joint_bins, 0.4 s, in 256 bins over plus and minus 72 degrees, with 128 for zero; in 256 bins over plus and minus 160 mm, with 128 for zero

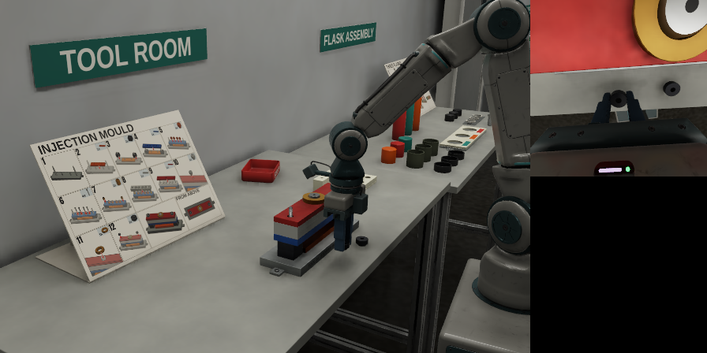R joints 33 12 52 129 -13 44 31, 403 91 47, 0 1 -100, -7 -100 -1, 25. Torso joints 429. Base. Camera 48 1138 566, 44 -84 -32, -89 -46 0

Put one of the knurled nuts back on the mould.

140 123 141 117 134 144 51 50 128 128 128 128
